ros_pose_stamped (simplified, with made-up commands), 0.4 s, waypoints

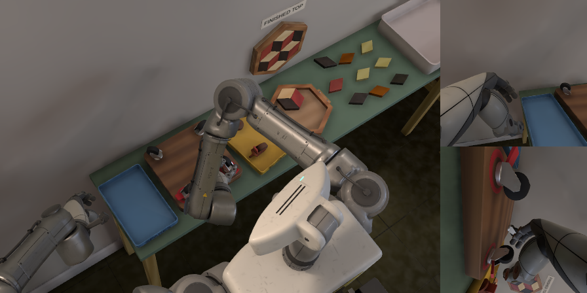R 480 -127 84, 33 -83 -44, 94 34 6, 54, tips 13 15 134, 26 85 135, 7 86 135, -11 43 69. L 506 293 163, 10 -49 -86, -98 -21 0, 52, tips 13 -17 134, 26 -84 135, 6 -85 135, -11 -43 71. Camera -68 336 1446, 38 -31 -87, -54 -84 6
right_pose: {position: {x: 0.4796, y: -0.1265, z: 0.0839}, orientation: {x: 0.500, y: 0.687, z: -0.282, w: 0.445}}
right_gripper: {position: 0.0545}
right_thumb: {thumb_x: 0.0128, thumb_y: 0.0152, thumb_z: 0.1339}
right_index: {index_x: 0.0256, index_y: 0.0854, index_z: 0.1352}
right_middle: {middle_x: 0.0066, middle_y: 0.0864, middle_z: 0.1354}
right_ring: {ring_x: -0.0110, ring_y: 0.0427, ring_z: 0.0686}
left_pose: {position: {x: 0.5061, y: 0.2926, z: 0.1626}, orientation: {x: 0.751, y: -0.606, z: 0.203, w: 0.165}}
left_gripper: {position: 0.0519}
left_thumb: {thumb_x: 0.0130, thumb_y: -0.0167, thumb_z: 0.1338}
left_index: {index_x: 0.0257, index_y: -0.0845, index_z: 0.1355}
left_middle: {middle_x: 0.0064, middle_y: -0.0850, middle_z: 0.1355}
left_ring: {ring_x: -0.0111, ring_y: -0.0433, ring_z: 0.0709}

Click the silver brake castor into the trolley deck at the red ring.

right_pose: {position: {x: 0.4368, y: -0.1371, z: 0.1469}, orientation: {x: 0.500, y: 0.687, z: -0.283, w: 0.445}}
right_gripper: {position: 0.0518}
right_thumb: {thumb_x: 0.0132, thumb_y: 0.0168, thumb_z: 0.1339}
right_index: {index_x: 0.0259, index_y: 0.0841, index_z: 0.1355}
right_middle: {middle_x: 0.0066, middle_y: 0.0852, middle_z: 0.1357}
right_ring: {ring_x: -0.0110, ring_y: 0.0431, ring_z: 0.0706}
left_pose: {position: {x: 0.5060, y: 0.2925, z: 0.1626}, orientation: {x: 0.751, y: -0.606, z: 0.203, w: 0.165}}
left_gripper: {position: 0.0520}
left_thumb: {thumb_x: 0.0130, thumb_y: -0.0163, thumb_z: 0.1341}
left_index: {index_x: 0.0255, index_y: -0.0848, index_z: 0.1354}
left_ring: {ring_x: -0.0111, ring_y: -0.0433, ring_z: 0.0707}
